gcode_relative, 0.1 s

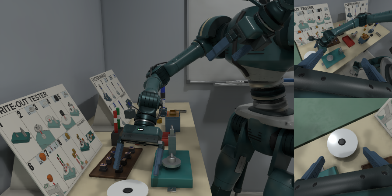R 564 56 65, 43 43 -80, 71 -70 1, 110. L 322 132 370, 24 -76 -61, -97 -25 -6, 110. Base. Camera 804 661 402, -41 -89 -20, -90 43 -3

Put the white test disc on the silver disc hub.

T1 G91 G1 X0.4 Y0.4 Z-2.1 A0.0 B-0.2 C-0.2 S109.8
